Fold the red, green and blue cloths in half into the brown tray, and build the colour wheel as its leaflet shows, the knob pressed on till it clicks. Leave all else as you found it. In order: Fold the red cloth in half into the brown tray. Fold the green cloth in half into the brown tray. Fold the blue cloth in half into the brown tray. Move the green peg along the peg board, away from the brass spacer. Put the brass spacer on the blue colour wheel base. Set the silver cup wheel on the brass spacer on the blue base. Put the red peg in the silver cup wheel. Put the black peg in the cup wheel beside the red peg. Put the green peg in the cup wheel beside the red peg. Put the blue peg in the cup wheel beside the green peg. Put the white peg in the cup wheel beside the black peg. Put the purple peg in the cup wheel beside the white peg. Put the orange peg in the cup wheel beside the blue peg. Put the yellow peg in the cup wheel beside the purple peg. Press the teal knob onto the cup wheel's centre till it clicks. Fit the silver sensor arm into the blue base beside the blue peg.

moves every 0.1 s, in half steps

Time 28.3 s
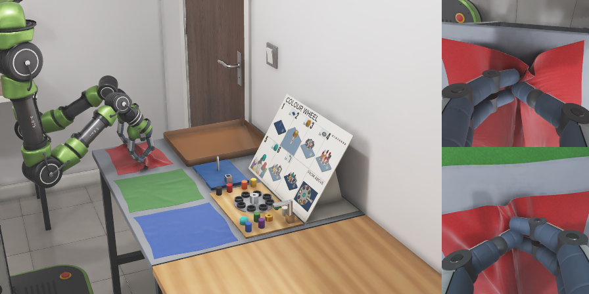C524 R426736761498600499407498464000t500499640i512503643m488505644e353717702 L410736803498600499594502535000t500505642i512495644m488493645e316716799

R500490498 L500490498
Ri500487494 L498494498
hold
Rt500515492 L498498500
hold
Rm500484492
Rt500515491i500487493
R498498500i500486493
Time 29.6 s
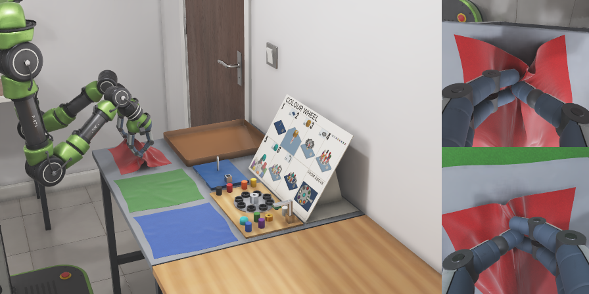C524 R426729761498600499407498464000t500500640i512502644m488505645e355716703 L410729803498600499594502535000t500505642i512495644m488494645e319716799

R500434500 L500434498
R500426500 L500426500
R500424502500500498500 L502426500
R502432502501500496500 L504432499502500498500
R505440503501500494500 L506440501503500495500
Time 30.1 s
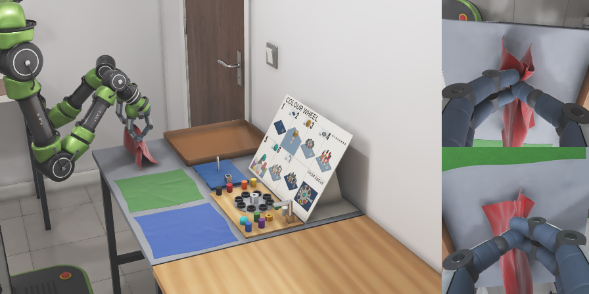C524 R426714761501600500407501464000t500500640i512502644m488505645e361715709 L411715803500600500594500535000t500505642i512495644m488494645e328715799

R516448507504500491500 L515446505504500489500
R531450513506500487500 L529450513506500487500
R548456518505500483500 L548456519507498482500
R563460523505500483500 L564460525507498482500
R575466529507500480500 L575466529507500480500
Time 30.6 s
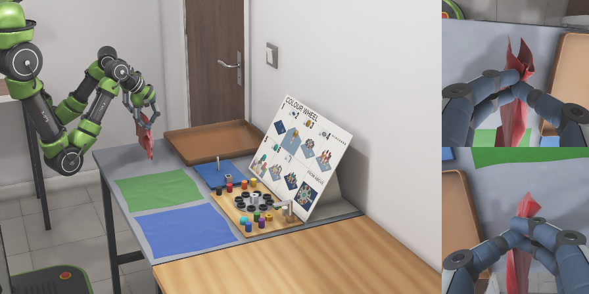C524 R434705764510599503407510464000t500500640i512502644m488505645e368713715 L418705806510599504593490536000t500505642i512495644m488494645e336713799

R581470532507500480500 L579470530507500482500
R579478532507500480500 L579478530507500480500
R577484530507500482500 L577486530507500480500
R572492527507500482500 L573494529507500482500i500515492
R570496526507500482500 L570496528507500482500
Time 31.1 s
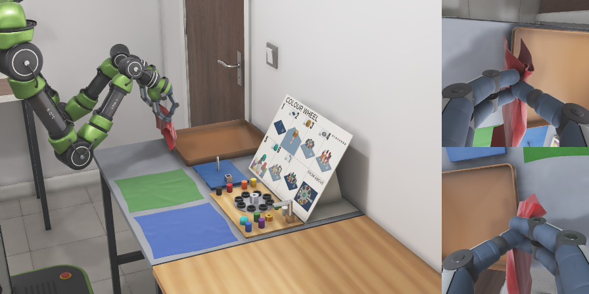C524 R453701772524597509410525465000t500500640i512502644m488505645e375710720 L438701814524597509590475535000t500505642i512495644m488494645e344710800

R570498526507500482500 L568498526507500482500
R570498526507500482500 L570498524507500482500
R572498525507500482500 L570500524505500483500
R571500523507500484500 L572500525505500485500
R571498523507500484500 L572498525505500485500
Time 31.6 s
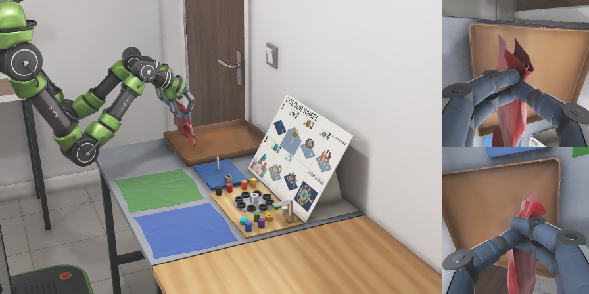C524 R470701778535593513413537467000t500500640i512502644m488505645e380708722 L454701820534593513587463533000t500505641i512495644m488494645e349707802

R571500523505500485500 L572498525507500484500
R573498523505500483500 L573498523507500482500
R573498523507500482500 L573500523507500482500
R571498523507500482500 L571500523505500483500t500483490
R571500523507500484500 L571500523505500483500
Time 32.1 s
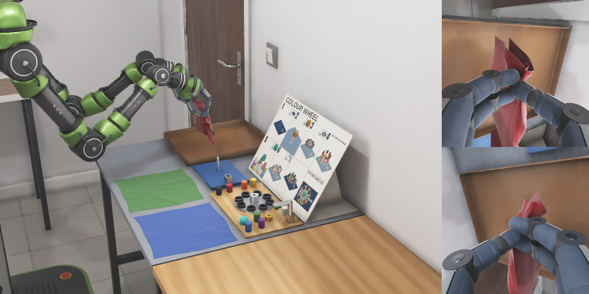C524 R486701784545587517418548469000t500500640i512502644m488505645e386704725 L471701825545588517582452531000t500505641i512495644m488494645e356704803

R571500523506500487500 L571498523505500485500
R573500523504500487500 L572500525506500487500
R571500523504500489500 L572500525504500489500
R571502523504500489500 L571502523504500489500
R571504523504500489500 L571504523502500491500
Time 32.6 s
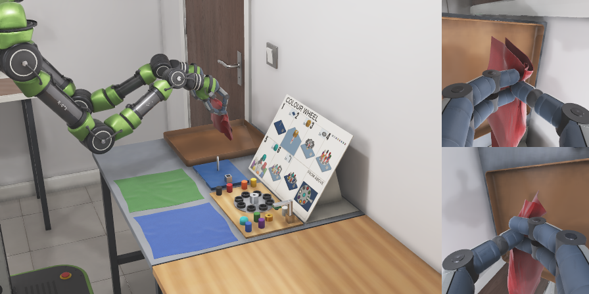C524 R503701790552583520423556470000t500500640i512502644m488505645e393699728 L487702831552583520577444530000t500505641i512495644m488494645e364698805

R571506523504500489500 L571506523502500491500
R571508523504500491500 L571506523502500491500
R571508523504500491500 L570508524504500489500
R567506522502500491500 L567508522
R561506519502500491500 L561508521502500491500
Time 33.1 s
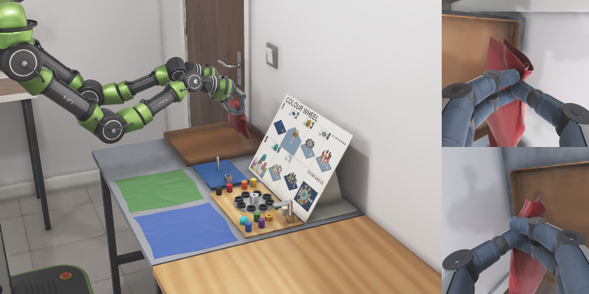C524 R518703795557579522426561472000t500500640i512502644m488505645e402691732 L502703836556580522574439528000t500505641i512495644m488494645e373690808

R552506515503500493500 L552506517503500493500
R541506513503500495500 L539504513503500493500
R528502507501500496500 L526502509
R517500505 L515500505501500496500
L507500503
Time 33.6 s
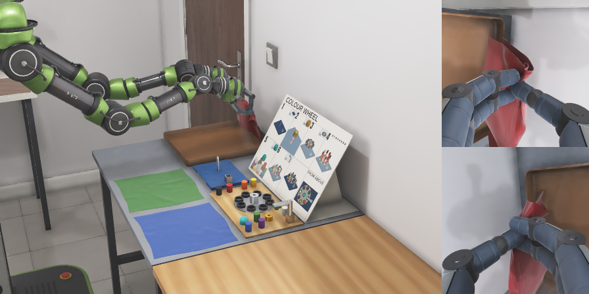C524 R527705798560577523428564472000t500500640i512502644m488505645e408685734 L511705839560577523572436528000t500505641i512495644m488494645e379683809

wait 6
L496496501
hold
hold
hold
hold
hold
R498500500 L498500500
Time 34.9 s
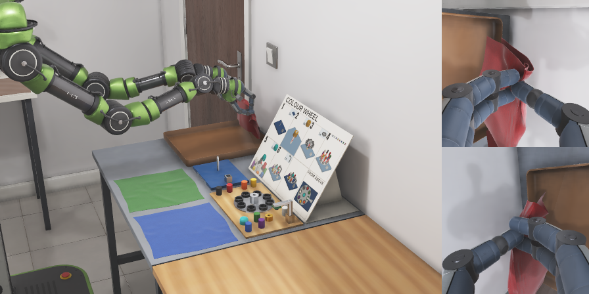C524 R527705798560577523428564472000t500500640i512502644m488505645e408685735 L511705839560577523572436527000t500505641i512495644m488494645e380683809

R500502500 L498502500
R500506500 L500506500
R502512498 L500512500
R502518498 L500518498
R502524498502500498500 L498524498
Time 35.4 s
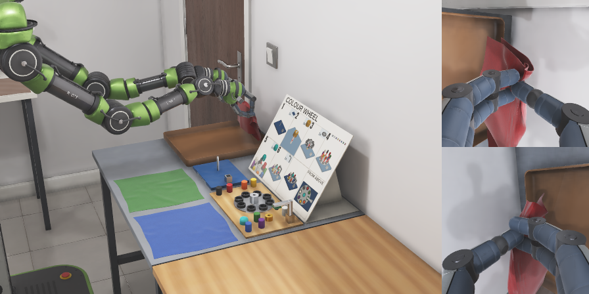C524 R528707798560577523428564472000t500500640i512502644m488505645e408684735 L512708839560577523571436528000t500505641i512495644m488494645e380682809

R500526500 L498528498
R498532498 L498530498
R496530499 L498530498
R495530497 L495528497
R491528498 L491528498
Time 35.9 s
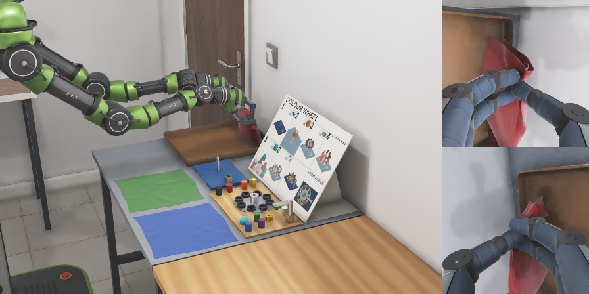C524 R528714798560576523429565473000t500500640i512502644m488505645e408685734 L512715839560577523572436527000t500505641i512495644m488494645e380683809

R487528494 L487528496
R482528493 L481528495
R480528491 L478528492
R478528492 L476528492
R478526490 L476526492
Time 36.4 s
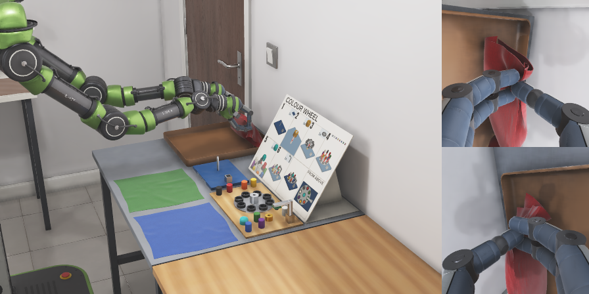C524 R525720797561576523429565473000t500500640i512502644m488505645e405689733 L509721838560577523571436527000t500505641i512495644m488494645e377686809

R478526490 L476526492
R478526490 L476526492
R478524492 L478524492
R476524492 L476524492
R476524492 L476522492
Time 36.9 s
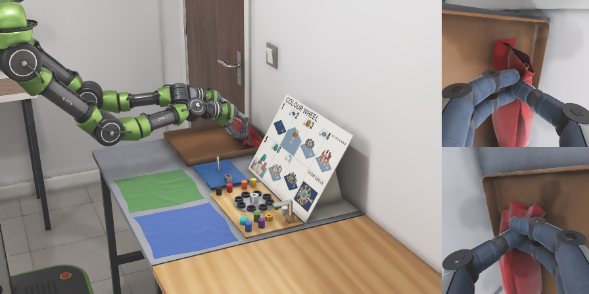C524 R520727795561576523429565473000t500500640i512502644m488505645e401693731 L504727836560577523572436527000t500505641i512495644m488494645e372691808

R476524490 L474524493
R476522490 L474522493
R474520491 L474522491
R473520489 L474518491
R473518489 L472518491
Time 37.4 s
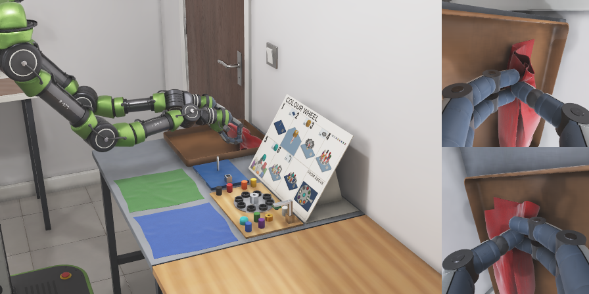C524 R515732793561576523429565473000t500500640i512502644m488505645e396697728 L499733834560577523572436527000t500505641i512495644m488494645e367695806

R472520489 L472518491
R472516489 L472518489
R472516489 L472516489
R476512490 L474514491
R478512492 L476510492
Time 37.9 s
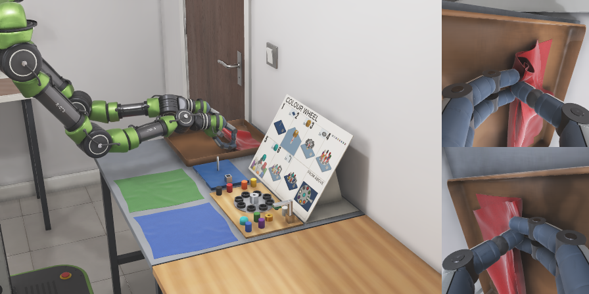C524 R510736791560576523429565473000t500500640i512502644m488505645e391701725 L494736832560577523571436527000t500505641i512495644m488494645e361700805

R482508493 L480508493
R485506495 L485506495
R489502496
hold
L496498499
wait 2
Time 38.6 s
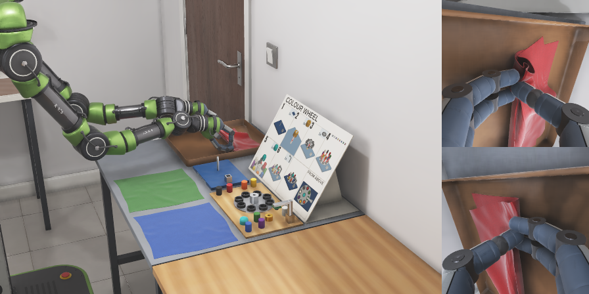C524 R507738790561576523429565473000t500500640i512502644m488505645e389703724 L491738831560577523571436527000t500505641i512495644m488494645e359702805

hold
R496498499 L496498499
R493498497 L494498499
R489498494 L487498496
R482496493 L483498495
R478496492 L479496494
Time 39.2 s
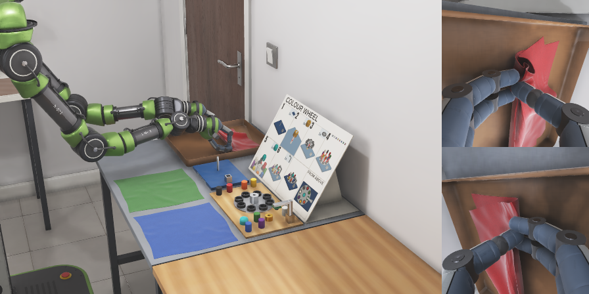C524 R505738789561576523429565473000t500500640i512502644m488505645e387704723 L489738830560577523572436527000t500505641i512495644m488494645e357703804

R476496490 L478496492
R476498490500500502500 L476496492
R476498490 L476498492
R478496492 L479498494
R480498491498500500500 L479498494
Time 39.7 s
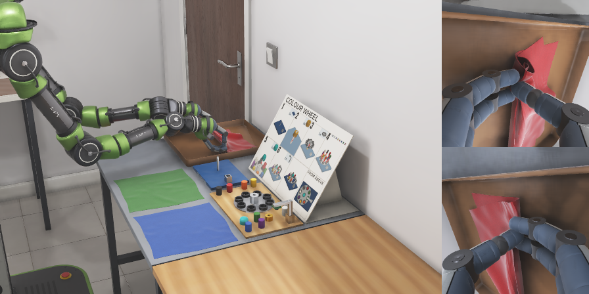C524 R500737787560577523428564473000t500500640i512502644m488505645e383707721 L485737829560577523571436527000t500505641i512495644m488494645e352705803

R484498493 L483498495
R489498494
L494500499
hold
hold
hold
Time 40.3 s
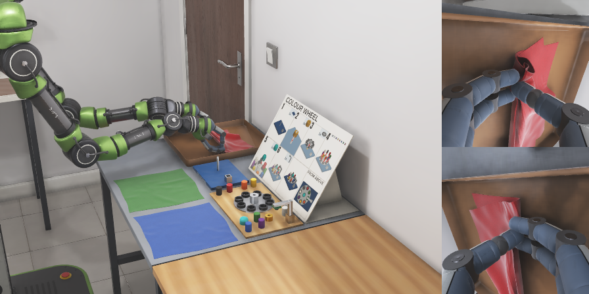C524 R499737787560577523428564472000t500500640i512502644m488505645e381708720 L483738828560577523572436527000t500505641i512495644m488494645e350706803

R498496500 L498496498498502498500
Rt500509495i500492496m500489495 L496494499t500489495i500509496m500511495
R498494500t500493502i500506501m500503500 L496492499t500504501i500496500m500498499
R496494499t500487505i500509503m500507502 L496492501t500510504i500491502m500492501
R495492497t500478505i500517503m500517502 L496492499t500519504i500483502m500484501
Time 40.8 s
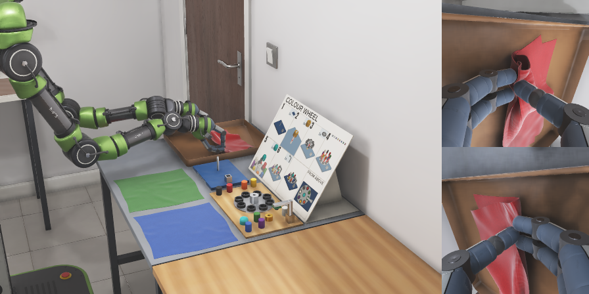C524 R499737787560577523428564472000t500492643i512508645m488508645e381708720 L483737828561576522571436527002t500510643i512491645m488490645e350707803

R495492497t500489504i500508502m500508502 L496492499t500512504i500490502m500490502
R496492499t500488501i500512500m500512500 L495492497t500513501i500487501m500488501
R494492499t500497500i500504500m500503500 L493492497t500504500i500496500m500496500
R491492498t500490500i500511500m500510500 L491492498t500508500i500492500m500492500
R489490496t500497500i500504500m500503500 L489490496t500503500i500497500m500497500
